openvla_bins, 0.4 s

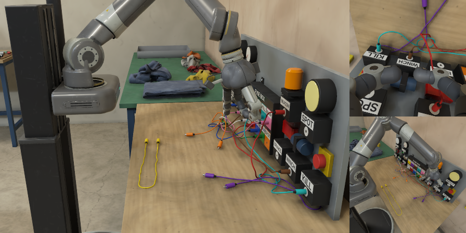R 223 6 1051, 32 92 21, -17 -16 97, 16, tips 0 -21 158, 30 125 157, 0 18 160, -30 124 158. Base. Camera 573, -1 -95 -32

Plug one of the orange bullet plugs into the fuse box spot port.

107 106 140 120 48 116 27 128 128 128 128 128 128 128 128 128 128 128 128 128 128 128
